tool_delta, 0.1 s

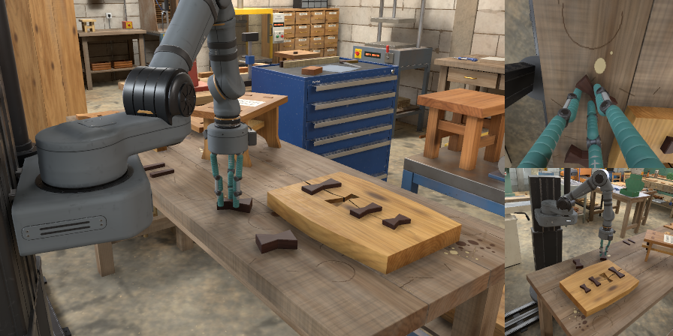R -61 504 1116, 0 100 -1, 16 1 99, 30. Base. Camera 534, 0 35 94, 100 0 0

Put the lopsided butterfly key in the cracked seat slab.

R492500472500500508490 B500500500
